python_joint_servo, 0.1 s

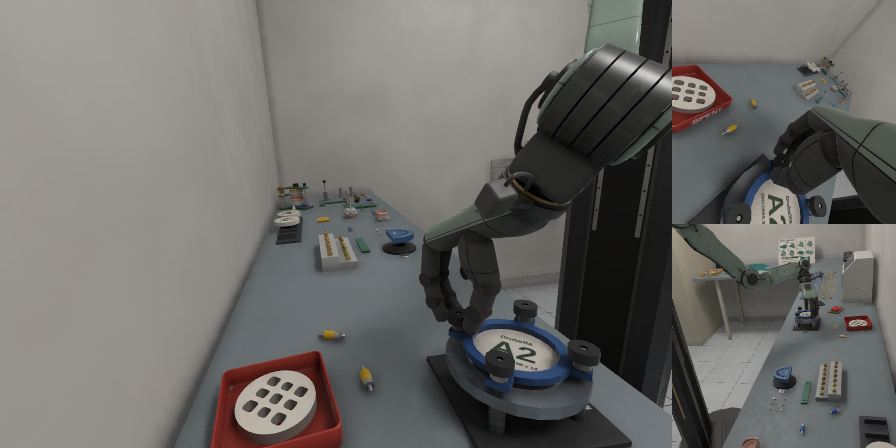R joints -23 33 61 -34 -109 111, 636 106 95, 0 0 -100, -9 -100 0, 19, tips 20 36 149, 32 74 150, 8 74 150, -13 52 67. Torso joints 749. Camera 929 355 317, -44 -86 -25, -88 48 -8
arm.servo_j([-0.399, 0.572, 1.059, -0.600, -1.911, 1.940])
arm.gripper.move(0.019)
arm.move_thumb(0.020, 0.036, 0.149)
arm.move_index(0.032, 0.074, 0.150)
arm.move_middle(0.008, 0.074, 0.150)
arm.move_ring(-0.013, 0.052, 0.067)
torso.move(0.749)

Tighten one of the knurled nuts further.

arm.servo_j([-0.398, 0.571, 1.060, -0.599, -1.908, 1.937])
arm.gripper.move(0.020)
arm.move_thumb(0.019, 0.036, 0.149)
arm.move_index(0.032, 0.074, 0.149)
arm.move_middle(0.008, 0.076, 0.150)
